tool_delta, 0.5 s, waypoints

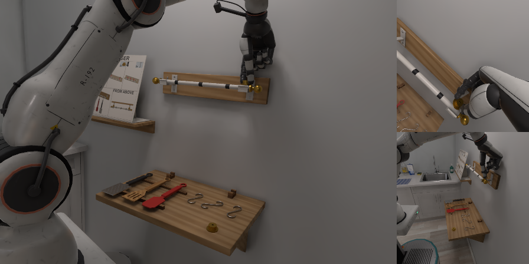R 171 -15 919, 1 100 0, 34 0 94, 0, tips 5 50 177, 38 76 178, 9 63 99, -14 58 89, -31 58 80. Base. Camera 448, 1 20 98, 100 -7 0

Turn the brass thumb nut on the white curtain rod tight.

R500500500t514508499i491491495m500500499r500500500l501500499 B500500500
